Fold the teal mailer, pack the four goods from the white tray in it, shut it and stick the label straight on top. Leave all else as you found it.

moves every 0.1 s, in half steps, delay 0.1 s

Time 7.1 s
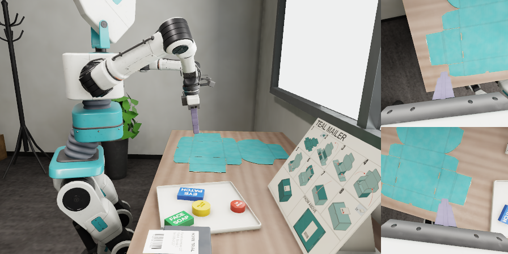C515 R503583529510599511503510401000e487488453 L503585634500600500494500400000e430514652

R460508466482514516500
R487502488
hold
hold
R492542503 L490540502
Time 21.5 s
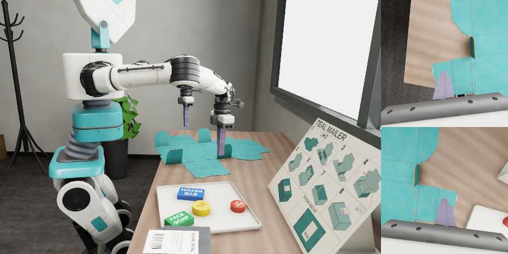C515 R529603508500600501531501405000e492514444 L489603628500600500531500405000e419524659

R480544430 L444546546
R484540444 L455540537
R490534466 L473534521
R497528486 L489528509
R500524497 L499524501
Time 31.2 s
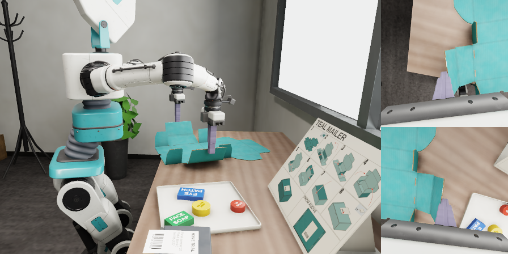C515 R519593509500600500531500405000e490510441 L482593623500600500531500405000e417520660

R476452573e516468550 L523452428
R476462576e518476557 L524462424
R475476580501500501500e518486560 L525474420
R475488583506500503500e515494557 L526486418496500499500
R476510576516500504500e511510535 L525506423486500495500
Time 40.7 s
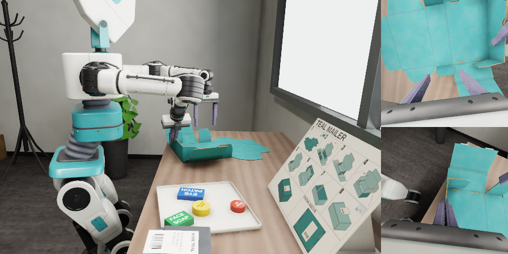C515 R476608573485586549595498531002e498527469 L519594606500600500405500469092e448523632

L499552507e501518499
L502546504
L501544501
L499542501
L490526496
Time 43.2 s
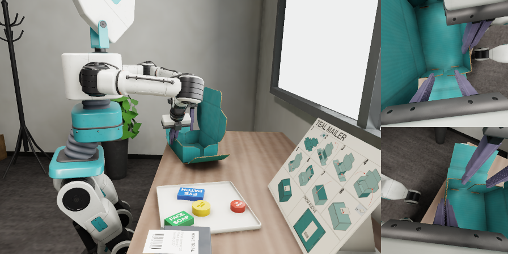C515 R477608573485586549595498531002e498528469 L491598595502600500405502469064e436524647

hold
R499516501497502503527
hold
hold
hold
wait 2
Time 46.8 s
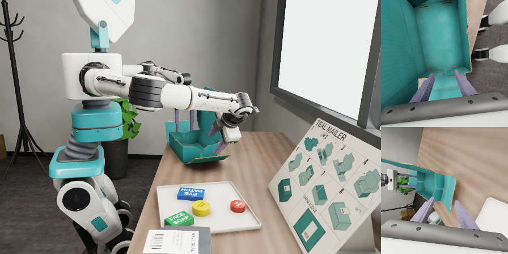C515 R522584497477569569522573435065e472523417 L491599595502600500405502469064e436524647

R503504503497500500500
hold
hold
R508540491509500502460
R511578483514500505460e513526512
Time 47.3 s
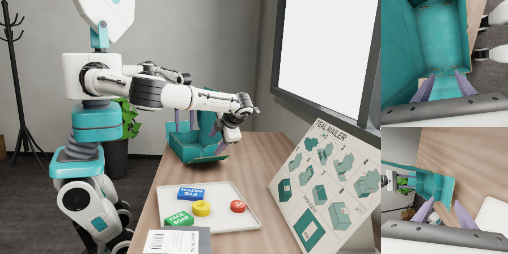C515 R522587497477567570522574436065e473525417 L491599595502600500405502469064e437524646

R508594488519500506460e519532520
R504588504519500506500e518548525
R494574527514502505500e509556519
R488556549509502502462e503548514
R484542561504500501500e499542513
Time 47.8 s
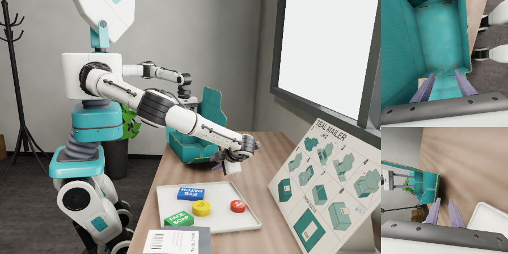C515 R521608500474555579517584448025e477537423 L491599595502600500405502469064e436524647

R481532567501500501500e499538513
R484510559501502501500e496524504
R489488547501502501540e500502500
R492472539501500501540e500492497
R492462539500500500540e501488496
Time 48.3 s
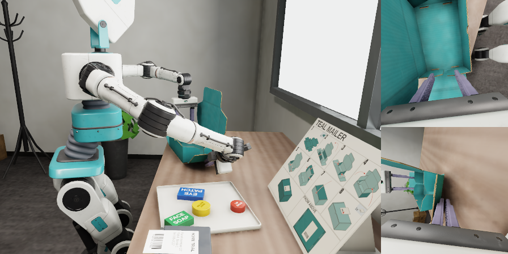C515 R516608514474553581516585450006e476542424 L492598595502600500405502468065e437523646

R488462549500500500540e504486498
R485466554499500499540
R485474552493500499529
R485480552489500498500
R485488554487500496500
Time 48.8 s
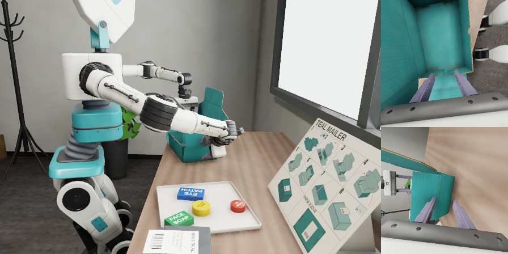C515 R512600526474556578518583446064e478539424 L492598595502600500405502468064e437524646

R487496553483500495500 L497528503
R489504547479500494500
R489506544479498494500
R492512536474498493500
R494516521467500491500e533462541
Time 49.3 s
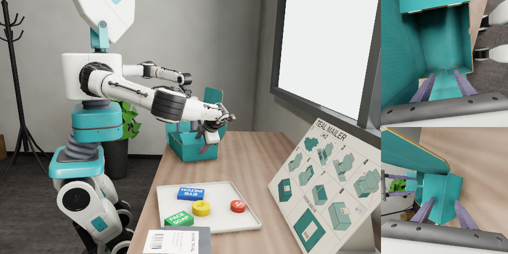C515 R509599538478571567523570433065e484534431 L492598595502600500405501469064e437524646

R496514513466500490500e533458547
R500516508464500489500e532458551
R502518504464500489500e529466554
R502518504466500490500e526472554
R500520503469500493500e524478557
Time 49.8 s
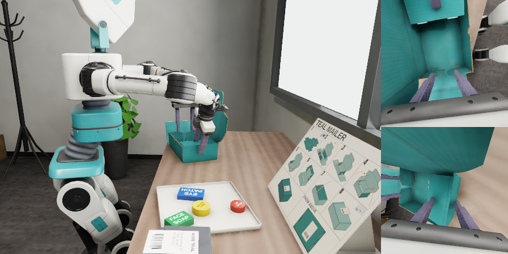C515 R508602541488591539529540413065e493522446 L492598594502600499405501469064e437524646

R501524501471500493500e519480553
R501524501473500491500
R503526500470500491500
R504532496463500490500
R505536488461500489488
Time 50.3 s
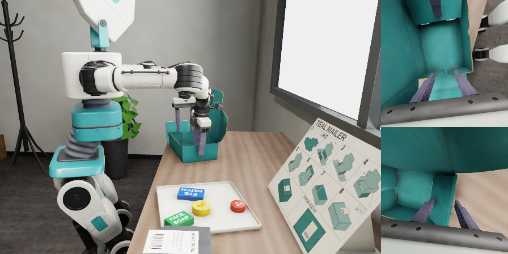C515 R508608541496599511531512406065e498518463 L492598594501600499405501469064e437523646

R506534484474500493500
R508530483489500498474
R509524481497500500500
R508516483500500500486
R507510487
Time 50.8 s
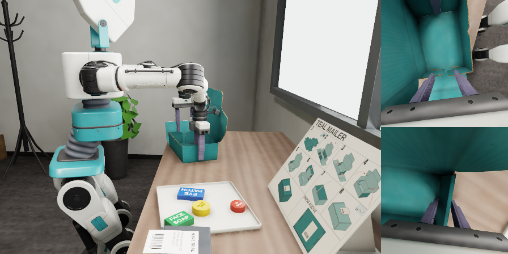C515 R508614538500600502532502405028e498519468 L492598595501600499405501469064e437523646

R509508481497500500490
R509508481494500500490
R508508483493500499490
R506510484492500500490
R506510484490500499490
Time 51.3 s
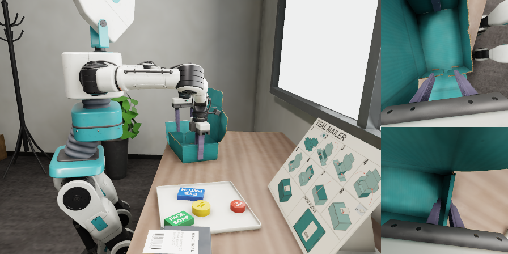C515 R509614538499600504532504405021e498520466 L492598595501600499405501469064e437523646

R508510486490500499490
R507510487490500499490e500492511
R507510487490500499490
hold
hold
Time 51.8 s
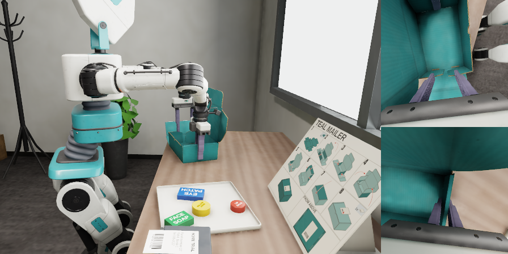C515 R509614537499600504532505405018e498519466 L492598595501600499405501469064e437524646

R505504488
R505498488
R504494490490502499500
R504494490490502499513
R502498491
hold
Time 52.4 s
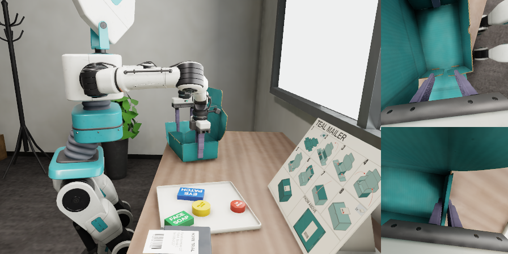C515 R509612537500600503532503405015e498518466 L492598595501600500405501469064e437524646

hold
hold
hold
R503502500500500500500
R503508500
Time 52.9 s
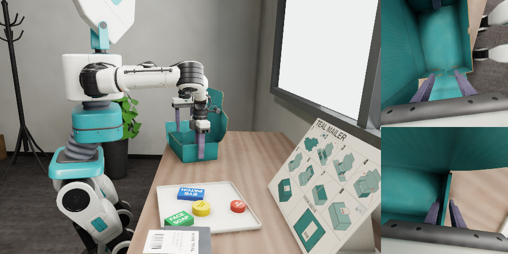C515 R509612536500600500531500405029e498517467 L492598595501600500405501469064e437524646

R503514500
R503518500
R501516499
R503510500
hold
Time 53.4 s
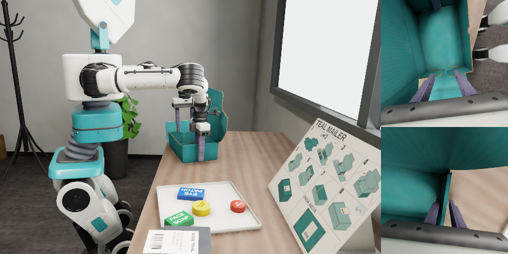C515 R509615535500600500531500405029e498519467 L492598595501600500405501469064e437524646

hold
R501502501500500500470
hold
hold
hold
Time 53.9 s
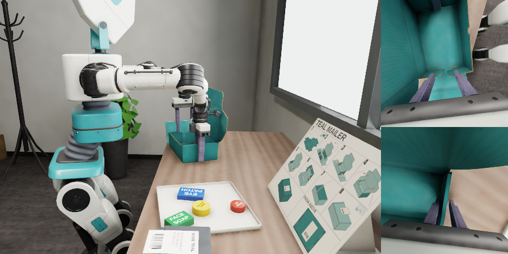C515 R509615535500600500531500405029e498519467 L492598595501600500405501469064e437524646

hold
hold
R504502496
hold
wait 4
R503502497 L498494493499498501460
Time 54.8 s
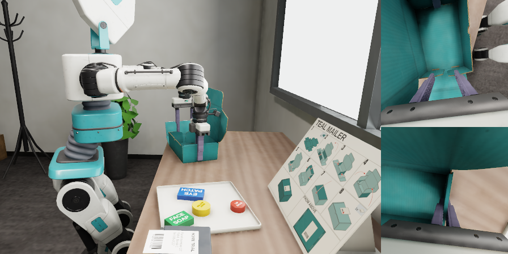C515 R509615536500600500531500405008e498519467 L492598595501600499405501469064e437524646

R504502498 L499464480493494499460e500482503
R503502500 L506456446483486489460e496484504
R500502503 L509472416474478481460
L510490401468474479465
L513494395467472477500
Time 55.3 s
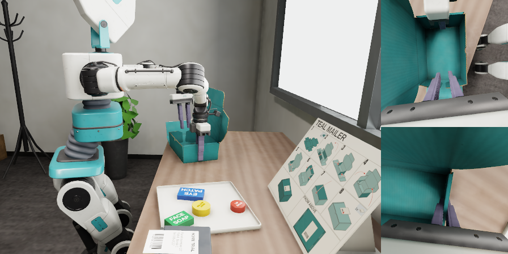C515 R509615536500600500531500405008e498519467 L494591578514597483411505454025e436524647

R499502501 L513496392467472477500
L513494395465472476500e507528490
L513492395465472476500
L511494396465472476500
L512494399465472476500
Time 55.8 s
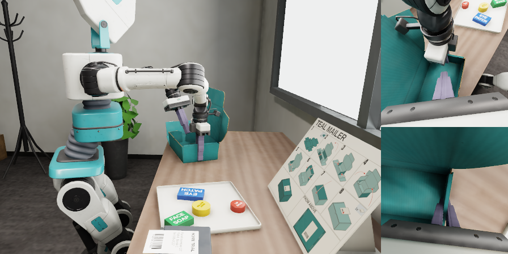C515 R509615536500600500531500405008e498519467 L497589552540584464426506433000e438531645

L512494405468474479500
L508508429475480483500
L505526459485488489500
L502534483494496495500
L501530496497500497500
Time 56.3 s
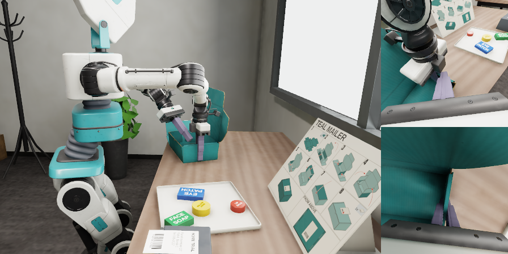C515 R509615536500600500531500405008e498519468 L499592532559568456440500420000e441548635

L501526501
L502524504
R501502496 L499532504
R504502490 L497538506
L498540509
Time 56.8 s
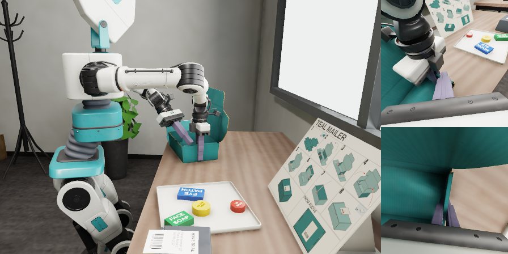C515 R509615536500600500531500405008e498519467 L500595531561564453439500421000e438553635

R504502490499498501510
R502502491499498501505
hold
hold
hold
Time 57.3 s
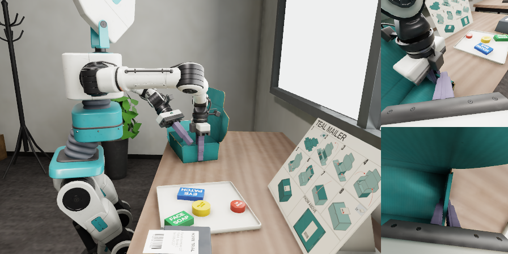C515 R509615535500600500530500405013e498519467 L500595531562563453439500421000e438553635

hold
hold
hold
R501500496500500500512 L498536509
R503500497 L498524509e510488495
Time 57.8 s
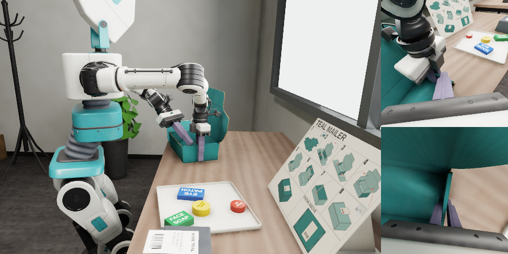C515 R509615535500600500531500405014e498519467 L500595531562563453439500421000e438553635

R501500499 L499508510
R501500501 L498488509
R500500503 L498466511503498506500
L494454527496498510500
L488460554491496519500
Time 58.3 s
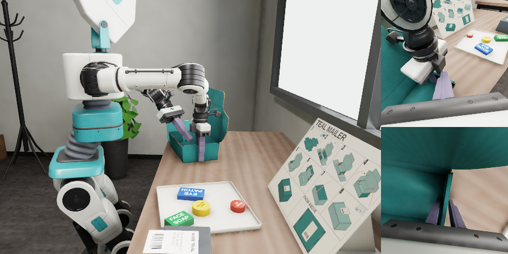C515 R510615536500600500531500405026e498519467 L499590533559567455440498420000e440549636

L483468577487496523500
L479474587484496526500
L478476591483494528500
L477476590481494529500e423462560
L478476589481494529500e423468551
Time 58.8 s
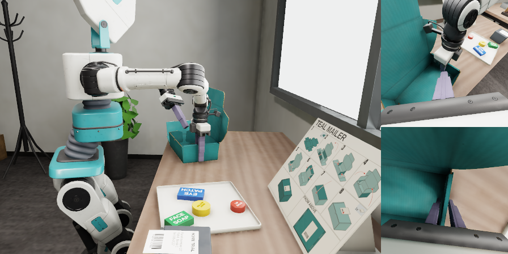C515 R509615536500600500531500405026e498519467 L493582556545572447448473419000e425538653

L480476590481494529500e428476540
L477478590481494529500
L478476589483494528500
L478480586483494528500
L479484584484492526500
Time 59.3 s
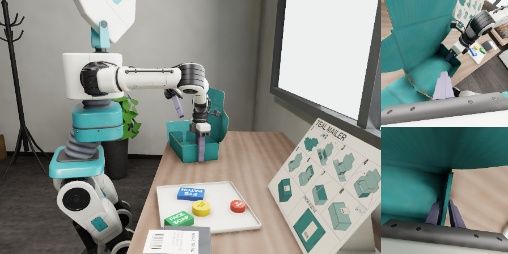C515 R509615536500600500531500405026e498519467 L487575581530571437463448423000e405532664

L481494583487490526500
L482504581488488525500
L485514578491484522500
L487520576494482521500
L489522574495480520500e478494504
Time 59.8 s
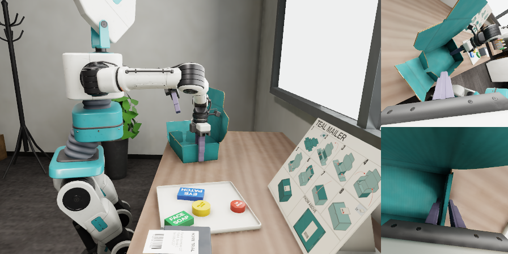C515 R509615536500600500531500405026e498519467 L482576606522569431489432428000e393531666

L490524575495480520500e478492504
L487526576494482519500e482496502
L487524576494482519500
L487526576495480520500
L489524571496482519500
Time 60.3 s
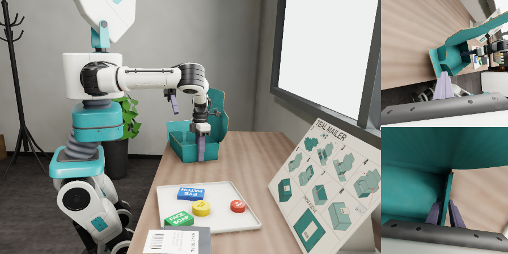C515 R509615536500600500531500405026e498519467 L479581625523569431512428432000e389531667

L493514543498488511500
L499504513
hold
hold
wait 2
L499498499
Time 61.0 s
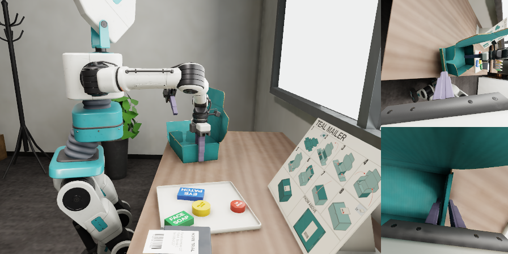C515 R509615536500600500531500405026e498519467 L478584632523569432522428434000e388531667

hold
L500498500
hold
hold
R501498501 L508540500490502496512
R504496504500500500474 L515578498481504494500
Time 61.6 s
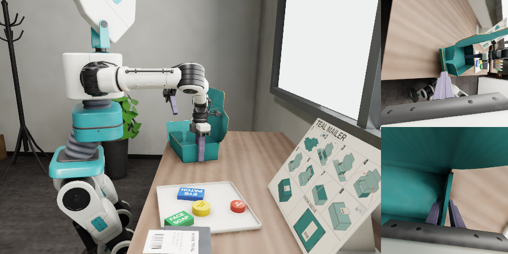C515 R509615536500600500531500405026e498519467 L478584632523569431521427435000e389532666

L514590488477502495500
L510578477479500494500
L511566461486500495500e519534488
L515556451
L516542447499500499500
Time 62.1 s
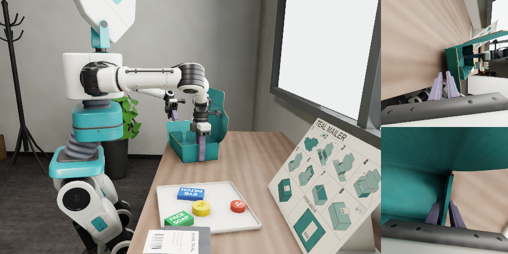C515 R510615536500600500531500405026e498519468 L481604627525554420517416448012e396542664

L514526450499500499540
L513494460499498499540
L511466467500498500540
L513458463501500501540
L516456447500502500530
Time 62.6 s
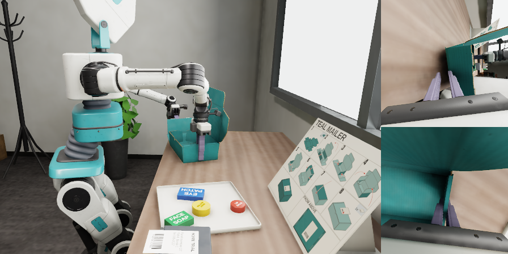C515 R510614537500600501531501405008e498519467 L485608615526554420517416449035e397545663

L517464440503500500500
L516472444506500503500e516484501
L516480444510500504500e523484499
L519482438513502504500e530482497
L515500446519500506500
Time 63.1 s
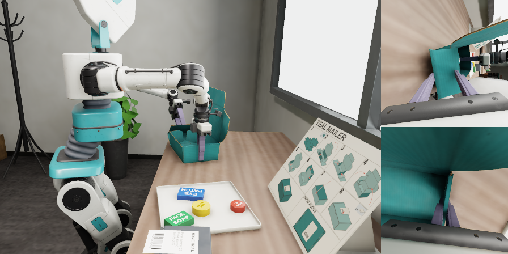C515 R510615536500600500531500405008e498519467 L489599601525558423518419444065e400541663

L514506453521500506500
L510510463523500508500
L506514476527500509500
L504516487532502510500
L501514493533502511500
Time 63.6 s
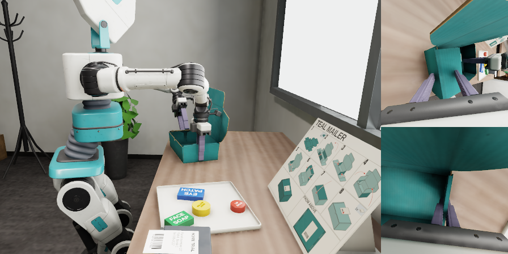C515 R510615536500600500531500405008e498519468 L493600590520575437523434428065e411536661

L500512497534500510500
L500514497534500510500
L500518497533500511500
L500522497532500510500
L501522499532500510500e552480464
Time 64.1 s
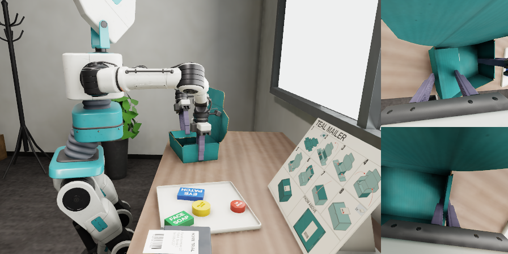C515 R510615536500600500531500405008e498519468 L493603589511593465528463412065e424529655

L500524500532500510500e555482458
L499530504536500511500e562482448
L495536512537500513488
L495532517526500507500
L494528519510500504474
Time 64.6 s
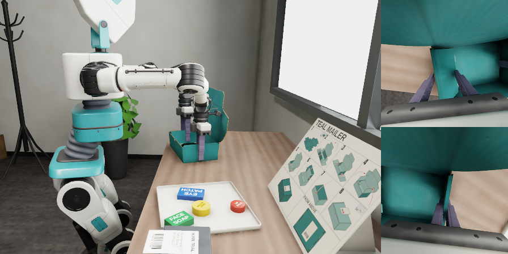C515 R510615536500600500531500405008e498519468 L493610590501600495530495405065e439524644

L494522519
R501500496 L495514517500500500480
L498506511
L498502511501500501490
L498502509501500501490
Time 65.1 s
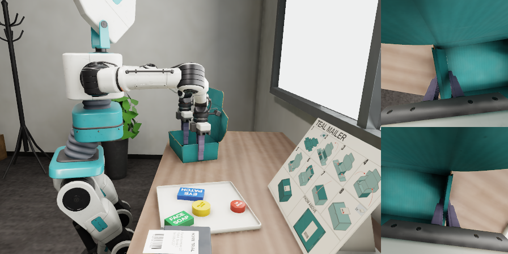C515 R510615537500600500531500405008e498519468 L492614593500600499530499405024e439526644

L498504509504500501490
L497504506504500501490
L497504506506500503490
L499502504506500503491
L499502504506500503491
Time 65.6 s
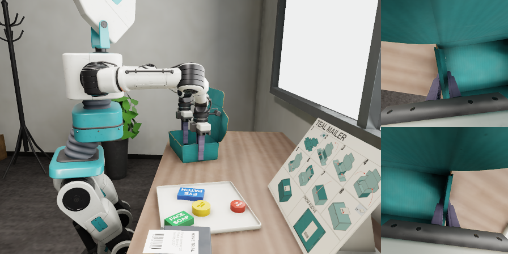C515 R510615537500600500531500405008e498519468 L491614594501600497530497405017e438526645

L499502504506500503492
L499504504506500503492
L497504503506500503493
L497502503506500503493
hold
